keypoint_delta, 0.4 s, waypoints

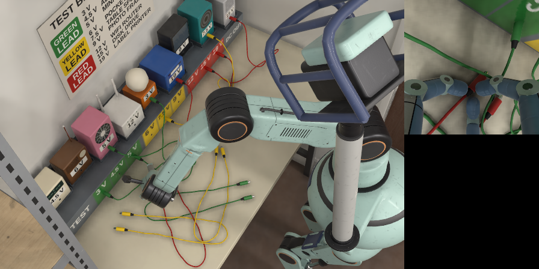R -258 1534 795, -18 82 54, 70 -27 65, 15, tips 0 -15 133, 13 7 133, -13 10 133. Base. Camera 1541, -6 84 53, 100 7 0

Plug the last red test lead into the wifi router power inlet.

R500505501509496509494501495t500504500i499499500m507494500 B500500500
